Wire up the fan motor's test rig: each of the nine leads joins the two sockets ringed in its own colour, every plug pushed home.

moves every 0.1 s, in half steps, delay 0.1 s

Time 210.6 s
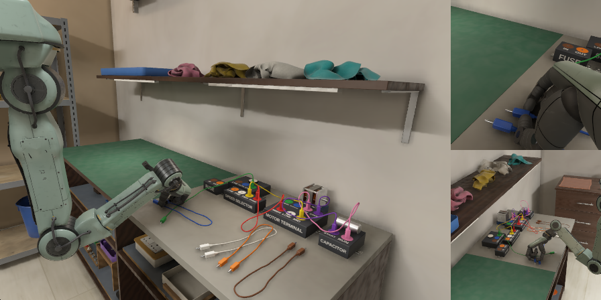C514 R446621491458587528555500583000t523541628i525567631m508554576r486551567e387614417

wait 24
R513474504498500496500
R530444512497500490500t501514493i503486492
R559428524496498478500t502513494i503487493
R583428532493496463500t501512494
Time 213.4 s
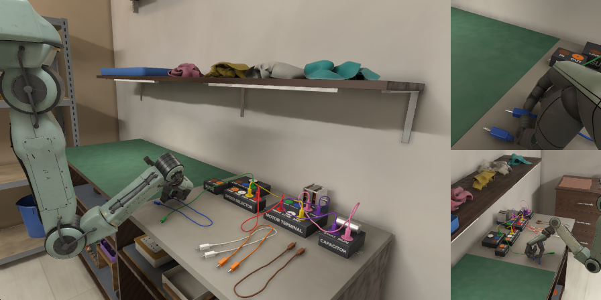C514 R449615492462588527555499583000t522541628i525567631m508554576r486551567e392613420

R595434538490496453500t501511495i501489494
R598444538489496447500t500509496i498491495
R598452540488496441500t501510495i499490494
R601460541487496437500t502512495i502488493
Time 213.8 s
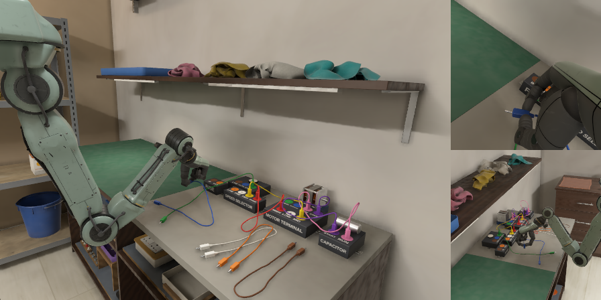C514 R471601500492598519550487586000t522541628i525567631m508554576r486551567e410609430

R604468542487496437500t503514494i503487492
R604476542488496437500t502515493i503485491
R606484541488496437500
R607494540487496439500
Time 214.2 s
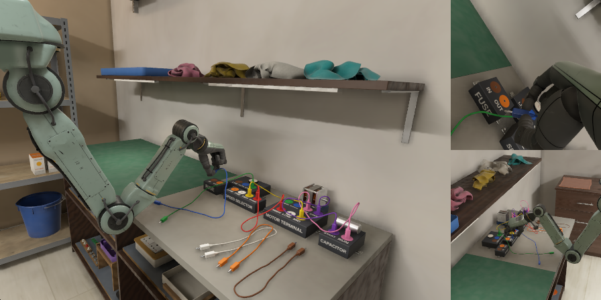C514 R495594509536593510538476589000t522542629i527567632m508554576r486551567e416606438

R610508541488496445500
R605524539492496453500
R579544528496498466500
R547554514498498479500
